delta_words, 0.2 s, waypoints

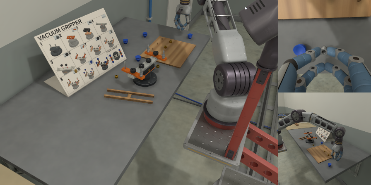R 276 684 1467, 0 100 0, -88 0 47, 8, tips 19 -13 147, 18 11 147, -18 6 146, -18 -6 146. Base. Camera 750, 0 65 76, 100 0 0

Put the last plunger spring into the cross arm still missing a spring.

R left 3 up 2 near 4 close 8t500511496i500485493m500489495r500511495 B500500500
